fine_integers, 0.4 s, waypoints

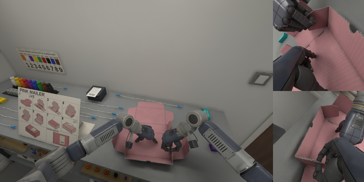R 439 -122 910, -16 -18 -97, 8 98 -20, 0, tips 17 37 105, 20 52 107, 6 44 64, -9 41 58, -21 40 52. L 503 3 862, 15 1 -99, -8 100 0, 72, tips 15 12 123, 15 -106 123, 7 -44 74, -10 -40 66, -21 -39 59. Base. Head 7 38. Camera 114 11 1534, 78 10 -61, 13 -99 0
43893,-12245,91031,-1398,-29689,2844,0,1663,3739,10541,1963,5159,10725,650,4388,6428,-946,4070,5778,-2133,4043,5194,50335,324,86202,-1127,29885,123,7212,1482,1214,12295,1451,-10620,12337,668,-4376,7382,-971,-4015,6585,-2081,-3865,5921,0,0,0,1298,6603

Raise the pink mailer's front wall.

47082,-12727,88587,-1517,-29728,3059,48,2107,6038,8982,2399,2998,8941,649,4491,6261,-1018,4330,5554,-2102,4047,5178,50179,492,85032,-1021,30012,93,5761,1892,754,12488,1853,-10434,12433,669,-4377,7392,-955,-4016,6616,-2053,-3868,5936,8,1,2,1298,6603
